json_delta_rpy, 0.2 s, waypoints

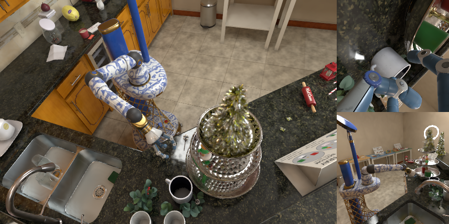R 674 -224 122, 75 15 -65, 64 12 76, 45, tips 0 27 99, 28 16 147, -28 16 147. Base. Camera 1105 -430 1110, -51 30 -81, 63 77 -12

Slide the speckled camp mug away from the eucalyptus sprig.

{"arm": {"position": {"x": 6.6, "y": -26.0, "z": -7.8}, "rotation": {"roll": -0.5, "pitch": -0.2, "yaw": 2.7}, "grip": 0.31, "thumb": {"thumb_x": 0.0, "thumb_y": 0.0, "thumb_z": 0.6}, "index": {"index_x": -0.2, "index_y": -0.2, "index_z": -0.1}, "middle": {"middle_x": 0.2, "middle_y": -0.2, "middle_z": -0.1}}, "base": {"forward": 0.0, "left": 0.1, "turn_left": 0.0}}
